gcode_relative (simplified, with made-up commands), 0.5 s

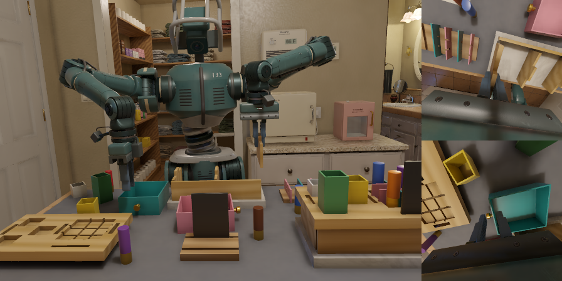R 514 -232 100, 0 1 -100, -99 15 0, 24. L 438 150 180, -3 1 -100, -14 -99 0, 7. Base. Camera 1341 -57 365, -98 7 -18, 8 100 -4

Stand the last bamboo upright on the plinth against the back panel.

T2 G91 G1 X-0.3 Y-3.6 Z-65.7 A0.0 B0.2 C0.0 S0.4
